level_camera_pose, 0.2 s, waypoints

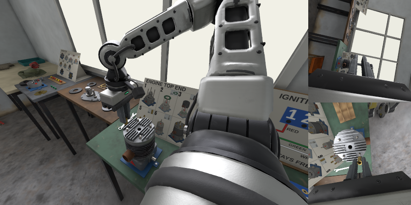R -102 276 309, 0 100 0, -48 0 -88, 14. L -516 307 -103, 16 0 99, 0 -100 0, 13. Base. Head -60 34. Camera 526, 0 57 82, 100 0 0
R475569327500600500452500412014 L371577224516500599500400500013 B500500500 E500500

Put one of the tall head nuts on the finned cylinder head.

R475572327500600500452500412008 L371577224515500599500400500013 E501500
